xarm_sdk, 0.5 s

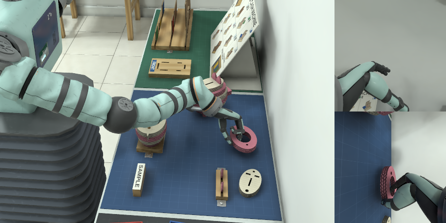R 626 -26 37, 25 -52 -82, 90 44 0, 6, tips 12 26 105, 13 52 106, 6 37 60. L 459 309 516, 29 -85 -44, -95 -25 -17, 81, tips 13 10 103, 18 -89 104, 3 -89 105. Base. Camera 520 -980 877, -8 79 -61, 100 9 -2
right.set_servo_cartesian([626.0, -26.3, 36.8, 179.9, 35.2, 116.0])
right.set_gripper_position(68)
right.move_thumb(12.5, 25.5, 104.6)
right.move_index(12.8, 52.2, 105.5)
right.move_middle(5.6, 36.9, 59.7)
left.set_servo_cartesian([459.5, 308.6, 516.4, -159.3, -62.1, -94.0])
left.set_gripper_position(850)
left.move_thumb(12.7, 10.3, 103.3)
left.move_index(17.8, -89.0, 104.3)
left.move_middle(3.4, -89.5, 105.3)
base.move(0.0, 0.0, 0.0)

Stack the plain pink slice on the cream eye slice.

right.set_servo_cartesian([599.3, -24.2, 102.3, 179.7, 35.3, 135.1])
right.set_gripper_position(0)
right.move_thumb(12.1, 29.2, 104.7)
right.move_index(13.0, 49.2, 105.5)
right.move_middle(5.5, 36.8, 58.9)
left.set_servo_cartesian([459.2, 308.1, 516.4, -159.5, -62.1, -93.9])
base.move(-0.1, 0.0, 0.0)
